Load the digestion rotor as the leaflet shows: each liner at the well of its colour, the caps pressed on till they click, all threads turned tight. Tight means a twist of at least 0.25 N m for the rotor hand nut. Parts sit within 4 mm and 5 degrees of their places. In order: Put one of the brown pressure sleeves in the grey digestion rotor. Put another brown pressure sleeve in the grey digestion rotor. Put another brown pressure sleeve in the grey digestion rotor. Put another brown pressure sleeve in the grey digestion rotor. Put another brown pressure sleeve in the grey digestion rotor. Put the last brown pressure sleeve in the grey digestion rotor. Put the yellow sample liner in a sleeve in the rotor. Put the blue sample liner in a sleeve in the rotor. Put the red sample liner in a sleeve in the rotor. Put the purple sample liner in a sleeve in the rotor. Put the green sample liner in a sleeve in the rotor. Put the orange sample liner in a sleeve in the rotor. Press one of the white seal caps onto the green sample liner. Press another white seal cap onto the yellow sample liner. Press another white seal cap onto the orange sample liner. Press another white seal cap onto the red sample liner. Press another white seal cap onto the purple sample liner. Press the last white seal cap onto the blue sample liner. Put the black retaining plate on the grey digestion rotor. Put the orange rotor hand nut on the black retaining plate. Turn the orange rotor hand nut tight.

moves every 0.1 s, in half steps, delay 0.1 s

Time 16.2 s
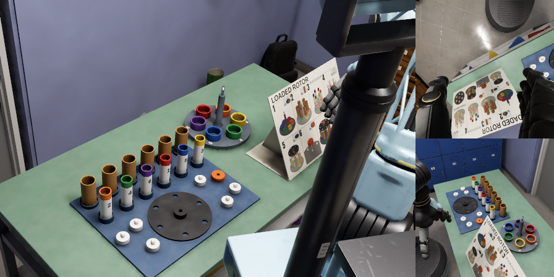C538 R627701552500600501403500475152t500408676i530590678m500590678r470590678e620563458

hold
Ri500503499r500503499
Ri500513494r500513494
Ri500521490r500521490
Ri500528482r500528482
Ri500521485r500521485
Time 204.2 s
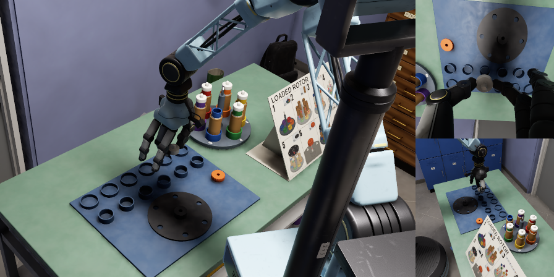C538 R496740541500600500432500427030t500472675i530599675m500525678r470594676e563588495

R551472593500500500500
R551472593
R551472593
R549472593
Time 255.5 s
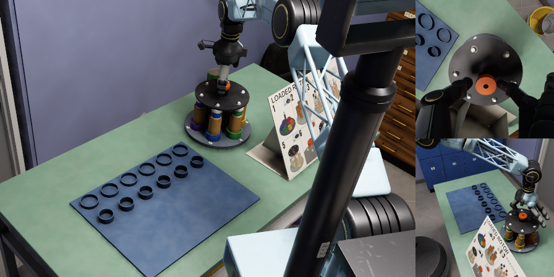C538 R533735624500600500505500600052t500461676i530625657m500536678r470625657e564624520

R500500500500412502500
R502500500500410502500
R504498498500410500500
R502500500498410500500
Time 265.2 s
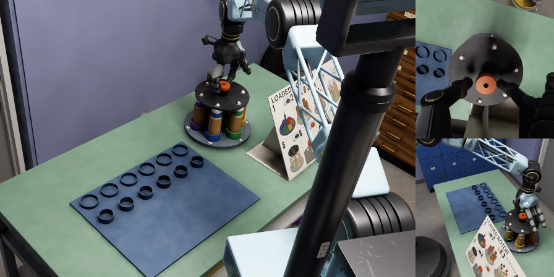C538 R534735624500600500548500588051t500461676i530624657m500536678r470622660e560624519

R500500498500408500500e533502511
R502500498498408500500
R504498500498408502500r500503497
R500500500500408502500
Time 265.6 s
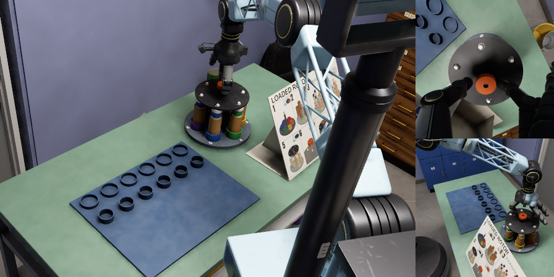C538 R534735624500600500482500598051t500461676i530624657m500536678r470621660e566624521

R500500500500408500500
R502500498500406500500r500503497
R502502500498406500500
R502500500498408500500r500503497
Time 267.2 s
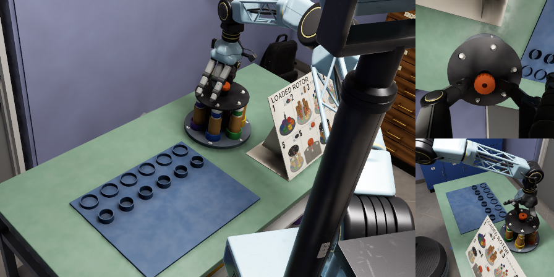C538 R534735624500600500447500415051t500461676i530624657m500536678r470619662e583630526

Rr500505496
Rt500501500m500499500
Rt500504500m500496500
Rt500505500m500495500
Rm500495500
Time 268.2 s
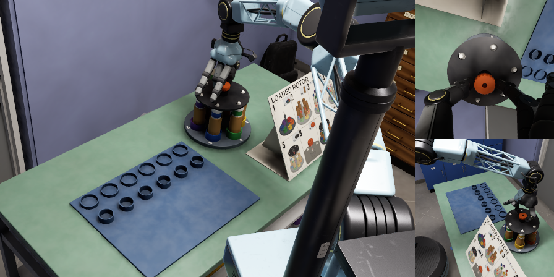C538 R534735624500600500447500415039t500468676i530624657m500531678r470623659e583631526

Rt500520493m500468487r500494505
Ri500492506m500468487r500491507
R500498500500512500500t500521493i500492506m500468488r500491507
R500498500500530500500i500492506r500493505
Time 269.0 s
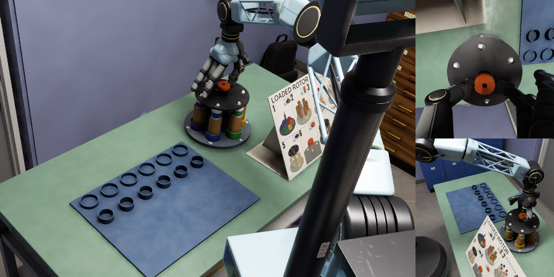C538 R534735624500600499416500446035t500469675i530607670m500528677r470607671e580629525

R500498498500590500500i500492505
R500498498500592498500
R500498496500592498500
R500498496500592500500
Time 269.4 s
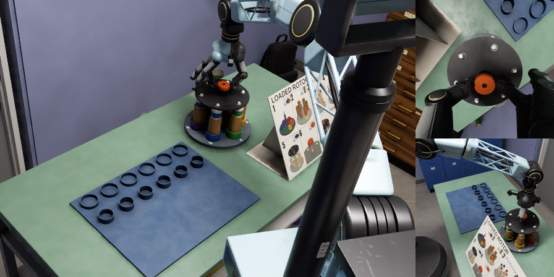C538 R534735624500600500401500510035t500469675i530599675m500528678r470608670e577627524

R500498496500592500500
R500498496500592498500
R498498496500592498500
R498498496500592498500
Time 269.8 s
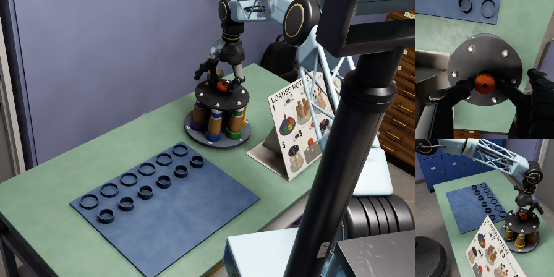C538 R534735624500600500429500570035t500470675i530598675m500529678r470608670e572626523

R498498496500592500500
R498498496500592500500
R498498496500592500500
R498498498498592498500
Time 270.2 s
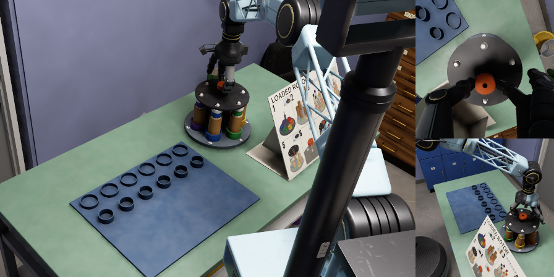C538 R534735624499600501489499599035t500470675i530598675m500529678r470609670e567624521

R498498498498592500500
R498498498500592500500
R498498498500592500500
R496498498500592500500
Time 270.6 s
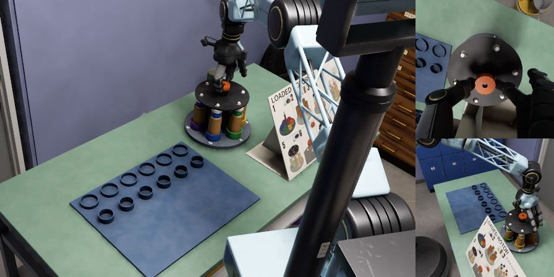C538 R534735624499600501553500585035t500470675i530598675m500529678r470609670e561624520

R498498498500592500500
R498498498500590500500
R498498498498586500500
R498498498498578500500
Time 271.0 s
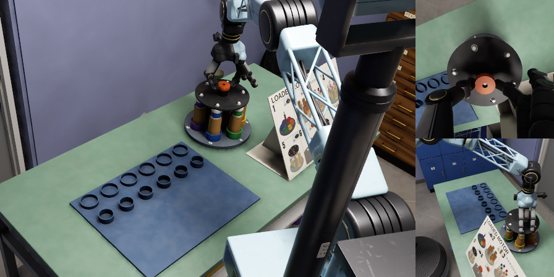C538 R534735624500600501594500534035t500470675i530598675m500529678r470609670e556624518

R498498500500566500500e488504499
R498498500500554500500
R498498500500546500500
R498498500500538500500
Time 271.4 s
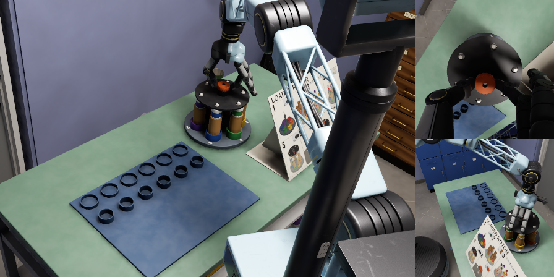C538 R534735624500600500599500489034t500471675i530598675m500528678r470609670e553625518

R498498500500530500500
R498498498500520500500
hold
hold
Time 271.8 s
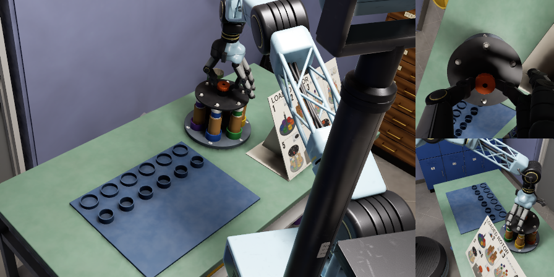C538 R534735624500600500596500472034t500471675i530598675m500528678r470609670e551626517

Rt500514495m500475491r500499500
R498496500t500505499m500491498r500499500
Rt500499500m500500501r500501500
R498494498m500501500
R500486498t500499500r500500501
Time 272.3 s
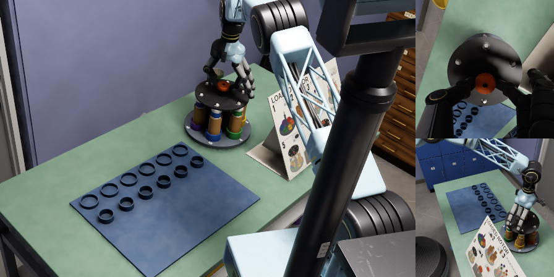C538 R534735625500600500596500472037t500470676i530598675m500530679r470607670e551626517

R500472498t500499500m500500499r500500501
R500450500500502500500t500497500m500501499
R500432500t500493500i500509495m500506499r500505496
R500416500t500490500i500515491m500509500r500511492
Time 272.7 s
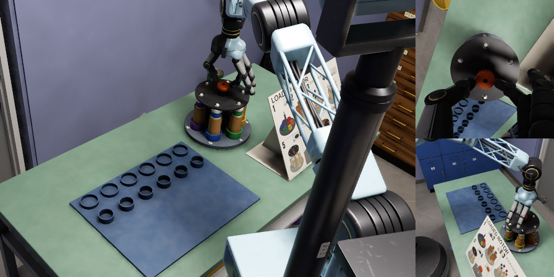C538 R533729624500600500596500471039t500468676i530598675m500531678r470607671e551623516

R502414500t500488500i500515490m500511500r500512491
R502430500t500487500i500513491m500511500r500511491
R502454500t500487500i500512491m500512500r500507494
R500478502t500490500i500511492r500505495
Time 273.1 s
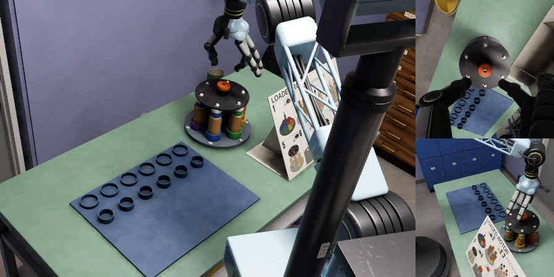C538 R534713624500600501596500470061t500457676i530613666m500542678r470619662e552616513

R500492500i500507494
Rr500502498
Ri500502498
hold
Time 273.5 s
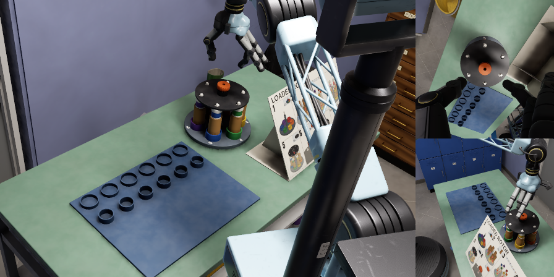C538 R534710624500600500596500470079t500448676i530623659m500550678r470624657e552616513

Ri500503497
hold
hold
hold
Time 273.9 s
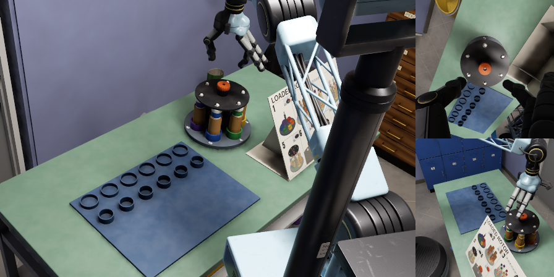C538 R534710624500600500596500470079t500448676i530622659m500550678r470625657e552616513

hold
hold
hold
hold
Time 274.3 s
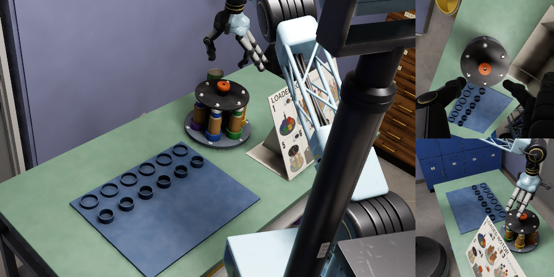C538 R534710624500600500596500471079t500448676i530622659m500550678r470625657e552616513

done
